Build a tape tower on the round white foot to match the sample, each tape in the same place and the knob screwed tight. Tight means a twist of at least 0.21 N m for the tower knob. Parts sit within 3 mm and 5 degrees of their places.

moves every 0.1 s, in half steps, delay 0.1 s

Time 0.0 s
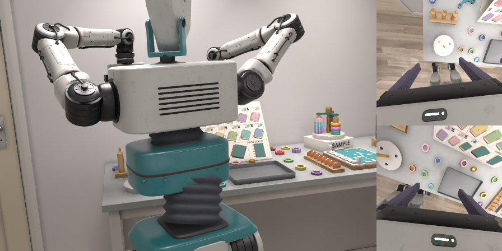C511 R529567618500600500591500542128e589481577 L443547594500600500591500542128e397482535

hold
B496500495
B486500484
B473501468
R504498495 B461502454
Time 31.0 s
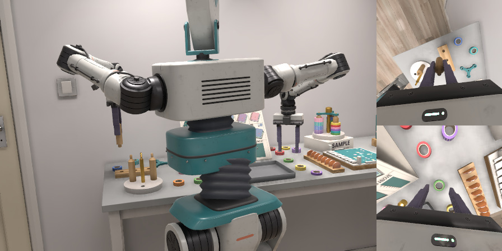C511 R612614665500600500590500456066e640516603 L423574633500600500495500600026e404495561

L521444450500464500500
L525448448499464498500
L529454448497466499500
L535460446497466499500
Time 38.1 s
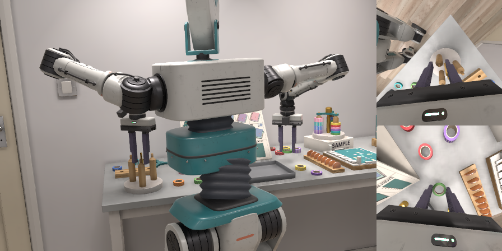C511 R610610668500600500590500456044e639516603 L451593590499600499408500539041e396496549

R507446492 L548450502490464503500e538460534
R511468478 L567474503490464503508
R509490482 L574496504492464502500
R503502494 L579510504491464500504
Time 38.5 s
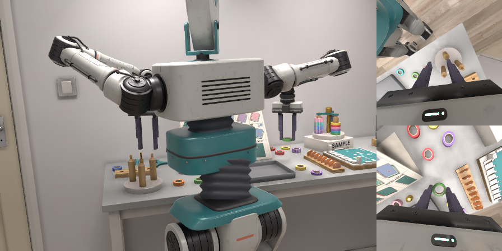C511 R612600665500600500590500456044e640512599 L463583590498600492401499513049e406489560

R500504500 L579518504490464498500
L579520504492464497505
L578522502492464497500
L579522504492464497505e556504547
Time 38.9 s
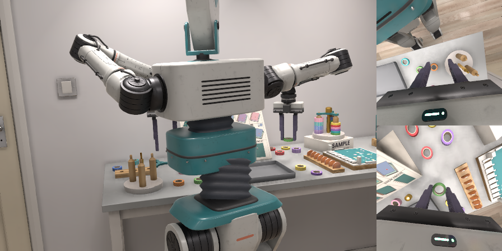C511 R612601665500600500590500456044e640512599 L480587591502599485401500485058e419490573

Re502506499 L577522505494464497500
L577524505494464497503
L577524505493464495500
L580524505493464495500
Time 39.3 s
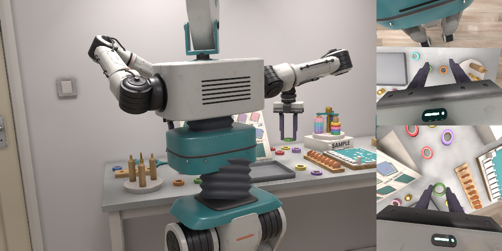C511 R612601665500600500590500456044e641513599 L497593592508598481409499459066e431492582

L578526506493464495500
L578528506494464494500
L575532506494464494500
L571540506494464492500
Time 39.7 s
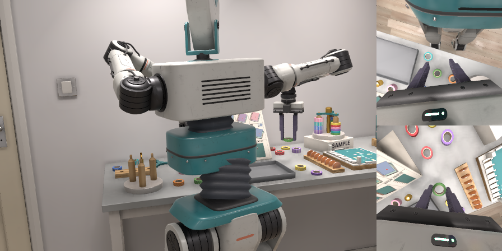C511 R612601665500600500590500456044e641513599 L515599593517596479424499435066e442497588

L559550505495464491500
L543556504496468493500
L524548503497478495500
L510534502501490497500
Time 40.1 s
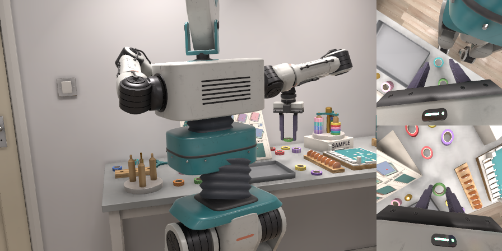C511 R612601665500600500590500456044e641513599 L526610594527594480442499418066e449504592

L504520503
hold
L500502500500500500500
hold
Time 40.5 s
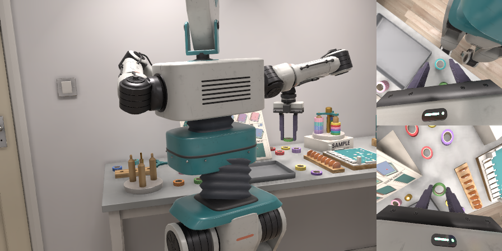C511 R612601665500600500590500456044e641513599 L527613595528594481444500417066e450505592

hold
L501522497e496522505
L500544496e494546510
L501550497e494554510
L500542500e495548507
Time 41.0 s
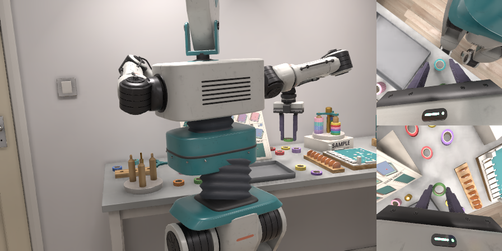C511 R612601665500600500590500456044e641513599 L527620594528594481444500417066e449513594

L500528500e493534504
L500512500e489522501
Le496510500
hold
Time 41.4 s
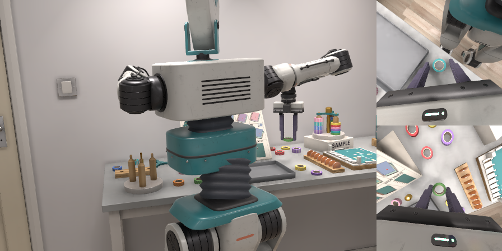C511 R612601665500600500590500456044e641513599 L527625594528594481444500417066e448518594

hold
L500500500499500498464
hold
hold
